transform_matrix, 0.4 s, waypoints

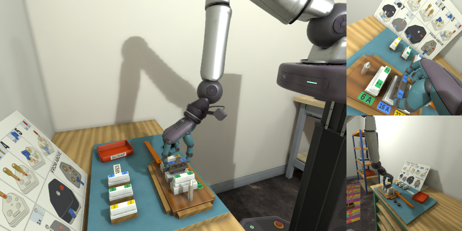R 515 53 856, 0 0 -100, 96 28 0, 37, tips 14 11 124, 17 80 126, 6 45 63, -10 43 56, -22 42 51. Camera 566 554 1180, -8 -94 -33, -100 8 -1
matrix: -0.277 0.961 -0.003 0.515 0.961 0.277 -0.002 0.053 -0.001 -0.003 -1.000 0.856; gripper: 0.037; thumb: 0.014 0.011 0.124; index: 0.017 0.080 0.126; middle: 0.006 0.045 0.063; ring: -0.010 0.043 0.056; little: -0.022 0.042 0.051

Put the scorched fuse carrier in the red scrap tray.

matrix: -0.264 0.964 -0.004 0.519 0.964 0.264 -0.002 0.049 -0.001 -0.004 -1.000 0.892; gripper: 0.022; thumb: 0.018 0.048 0.116; index: 0.019 0.044 0.116; middle: 0.006 0.044 0.063; ring: -0.011 0.043 0.056; little: -0.021 0.041 0.052
